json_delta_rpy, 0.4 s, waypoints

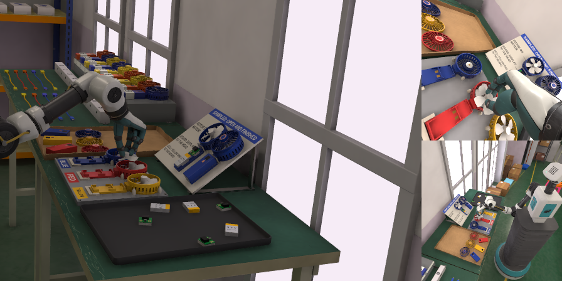R 535 -176 87, -1 0 -100, 98 21 -1, 10, tips 15 34 124, 24 58 125, 7 60 125, -10 43 56, -22 42 51. Base. Camera -484 -1575 645, 67 69 -28, 73 -67 9

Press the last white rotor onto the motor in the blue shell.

{"arm": {"position": {"x": 45.6, "y": 79.7, "z": -2.3}, "rotation": {"roll": 0.0, "pitch": -0.4, "yaw": 25.7}, "grip": 0.00, "thumb": {"thumb_x": 1.2, "thumb_y": 15.8, "thumb_z": -5.1}, "index": {"index_x": -1.6, "index_y": -7.5, "index_z": -2.5}, "middle": {"middle_x": -0.4, "middle_y": -8.1, "middle_z": -3.3}, "ring": {"ring_x": -0.1, "ring_y": 0.3, "ring_z": -0.2}, "little": {"little_x": 0.4, "little_y": 0.0, "little_z": 0.0}}, "base": {"forward": 0.2, "left": 0.0, "turn_left": 0.0}}
